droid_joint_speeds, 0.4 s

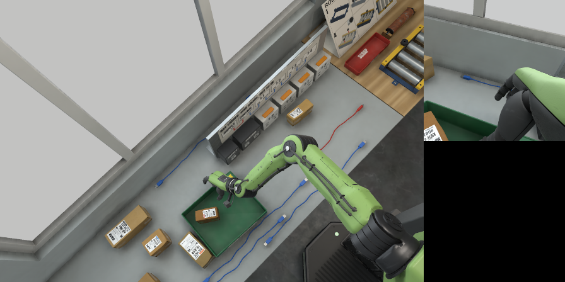R joints -41 66 80 -40 146, 271 -678 129, 39 -12 -91, -5 -99 11, 49, tips 15 3 125, 15 91 126, 6 44 74, -10 40 66. Torso joints 875. Base. Camera 325 -289 1621, -12 -34 -93, -72 68 -15

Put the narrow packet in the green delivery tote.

[-0.02, 0.01, 0.01, 0.00, 0.03, 0.49, 0.000, 0.000, 0.000, 0.000, 0.000, 0.000, 0.000, 0.000, 0.000, 0.000, 0.000, 0.000, 0.000, -0.074, 0.000, -0.001]
